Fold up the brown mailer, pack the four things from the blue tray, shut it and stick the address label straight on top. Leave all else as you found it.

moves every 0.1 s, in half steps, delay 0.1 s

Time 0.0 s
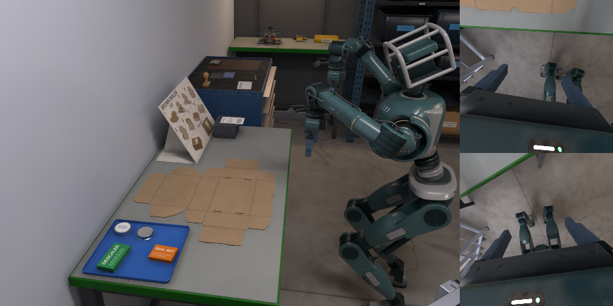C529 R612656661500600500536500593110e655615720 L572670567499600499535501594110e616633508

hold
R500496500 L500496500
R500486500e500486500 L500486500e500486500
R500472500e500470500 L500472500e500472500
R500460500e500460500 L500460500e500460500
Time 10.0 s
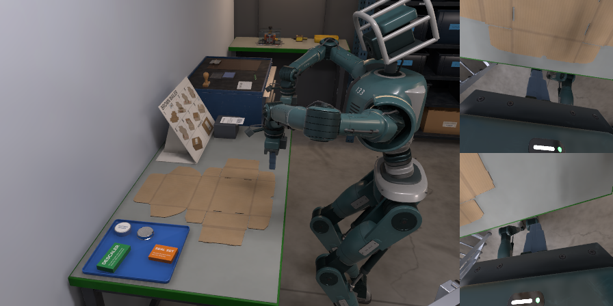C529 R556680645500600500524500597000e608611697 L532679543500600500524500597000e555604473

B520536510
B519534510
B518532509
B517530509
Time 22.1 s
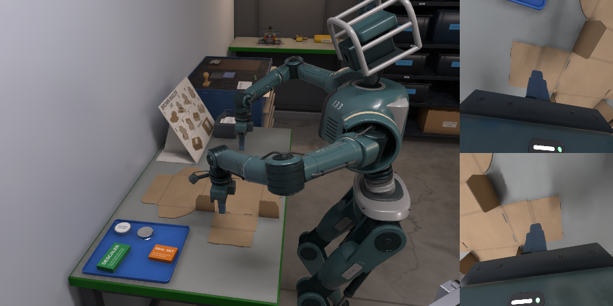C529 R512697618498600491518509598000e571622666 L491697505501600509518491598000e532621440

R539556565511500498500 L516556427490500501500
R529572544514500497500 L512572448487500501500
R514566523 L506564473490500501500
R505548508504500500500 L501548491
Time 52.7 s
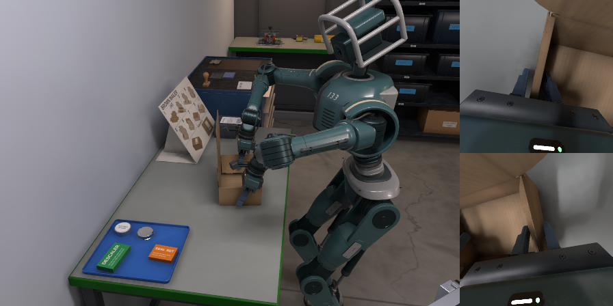C529 R507709602477597492501508600025e541633674 L505714545459591492501509600030e531628482

R494520513514502523490
R494520513505500515491
R497518512503500507484
hold
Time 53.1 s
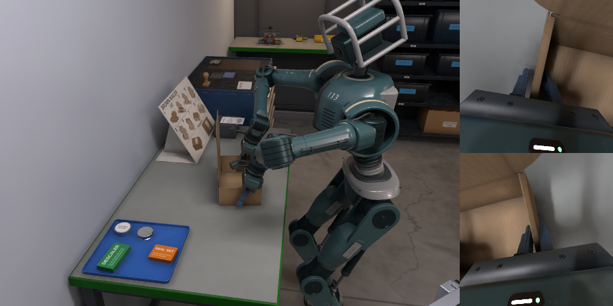C529 R506711604459591501500499600009e540635672 L505714545459591492501509600030e531628482

hold
hold
hold
hold
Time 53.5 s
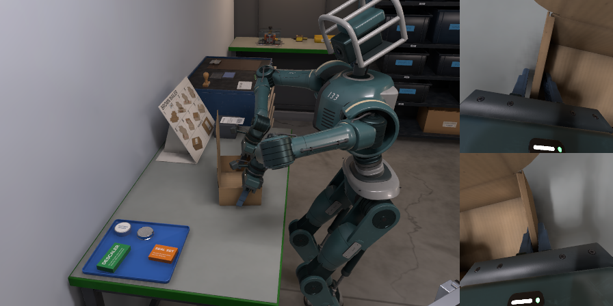C529 R506711604459591501500499600008e540635672 L505714545459591492501509600030e531628482

hold
R498526506506502499508
R499534509507502500500
R499536513513502499508
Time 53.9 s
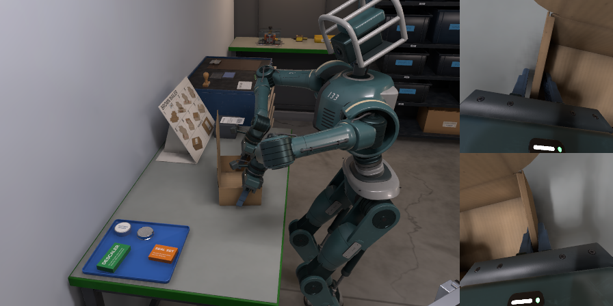C529 R506712604459591502500498600010e539636672 L505714545459591492501509600030e531628482

R499528516517502499500
R499524516518502497508
R498528518518504497510
R499530516515504498508
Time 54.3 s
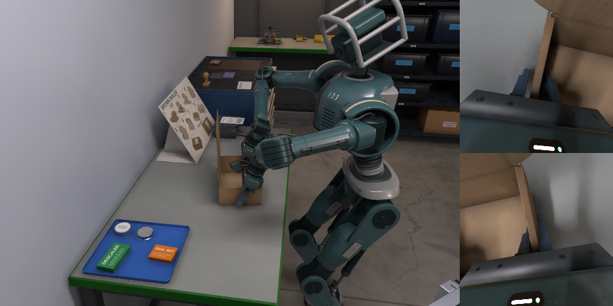C529 R506714604459591507499492600016e538636669 L505714545459591492501509600030e531628483

R499530513
R498534511
R497540512
R497540512
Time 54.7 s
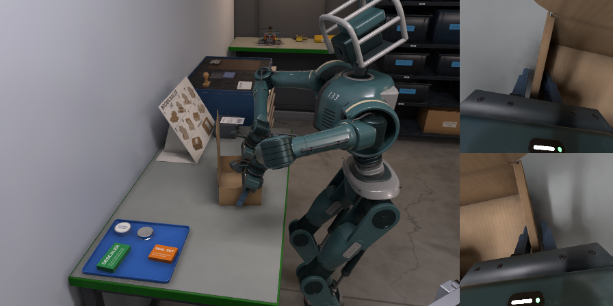C529 R506714605460591509499489599021e537636668 L505714545459591492500509600030e531628483

R497536512505502503509
R496522510501502503500
R496510507498502503500
R496506507
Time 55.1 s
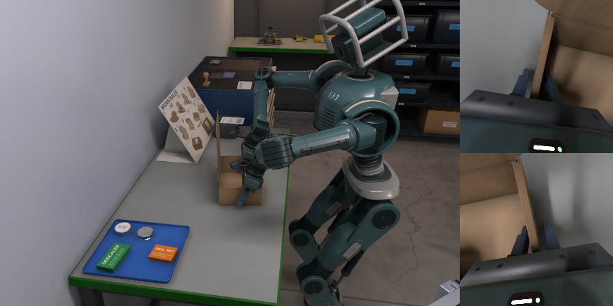C529 R506714605462592508499491600030e538636669 L505714545459591492501509600030e531628482

R495508508501502506500
hold
hold
R490500505499500502490
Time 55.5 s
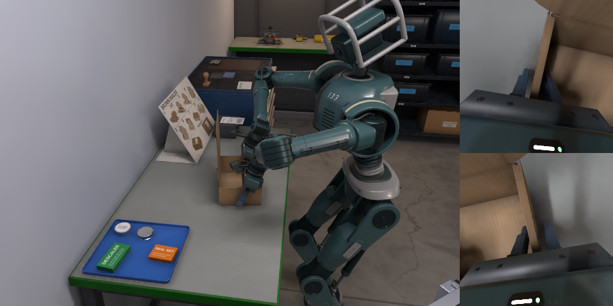C529 R506714605460591508500492600030e538636669 L505714545459591492501509600030e531628482

R483492504496500502486
R483492501493500503500
R492496497492500502500
hold
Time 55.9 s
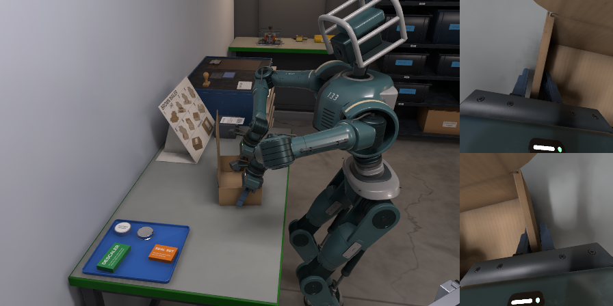C529 R504712604459591504501496600016e539635671 L505714545459591492501509600030e531628482

hold
hold
R499500502500500500484
hold
